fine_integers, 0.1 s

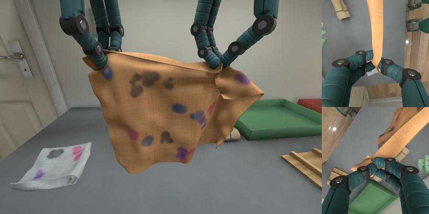R 408 -91 272, 0 1 -100, 70 71 1, 0, tips 0 -5 143, 12 5 145, -12 6 145. L 413 89 272, 0 0 -100, -99 16 -1, 0, tips 0 6 143, 12 -4 145, -12 -6 145. Base. Head 0 26. Camera 200 0 293, 90 0 -44, 0 -100 0
40824,-9068,27249,-11964,-29031,-105,0,0,-539,14265,1152,511,14500,-1151,620,14494,41310,8913,27235,-20331,23935,-98,0,0,562,14274,1151,-433,14451,-1152,-644,14524,0,0,0,1,4535

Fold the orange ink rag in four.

41001,-8960,26120,-13380,-27740,-799,0,0,804,13530,1152,-707,13889,-1151,-680,13874,41576,8495,27939,-20318,23948,-106,0,0,-821,13538,1152,633,13929,-1152,681,13905,3,3,2,2,4549
